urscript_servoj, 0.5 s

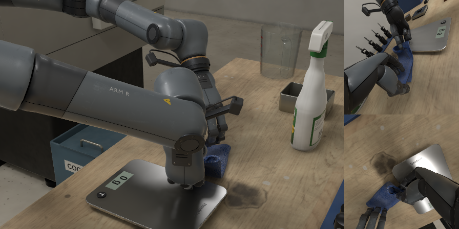R joints 79 97 -103 93 -52 55 -73, 540 -341 48, 33 78 -53, -20 -49 -85, 2, tips 17 39 123, 24 57 124, 6 57 125, -14 43 58. L joints 83 12 -73 65 97 -50 -22, 580 -219 38, 0 -4 -100, -10 99 -4, 41, tips 17 -18 123, 26 -76 125, 6 -76 124, -15 -76 121. Torso joints 621. Camera 323 -1056 536, 21 87 -45, 97 -24 -1
servoj([1.3775, 1.6976, -1.7896, 1.6161, -0.9158, 0.9653, -1.2705]) # right
rq_move(250) # right
set_thumb([0.017, 0.039, 0.123]) # right
set_index([0.024, 0.057, 0.124]) # right
set_middle([0.006, 0.057, 0.125]) # right
set_ring([-0.014, 0.043, 0.058]) # right
servoj([1.4567, 0.2167, -1.2720, 1.1343, 1.6862, -0.8732, -0.3810]) # left
rq_move(147) # left
set_thumb([0.017, -0.018, 0.123]) # left
set_index([0.026, -0.076, 0.125]) # left
set_middle([0.006, -0.076, 0.124]) # left
set_ring([-0.015, -0.076, 0.121]) # left
set_torso([0.621])

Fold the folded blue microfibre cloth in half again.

servoj([1.3768, 1.6961, -1.7896, 1.6139, -0.9142, 0.9656, -1.2723]) # right
rq_move(255) # right
set_thumb([0.017, 0.044, 0.122]) # right
set_index([0.024, 0.054, 0.123]) # right
set_middle([0.006, 0.054, 0.123]) # right
servoj([1.4423, 0.1728, -1.2778, 1.0718, 1.6840, -0.8842, -0.4243]) # left
set_thumb([0.017, -0.018, 0.124]) # left
set_index([0.026, -0.075, 0.125]) # left
set_middle([0.006, -0.075, 0.125]) # left
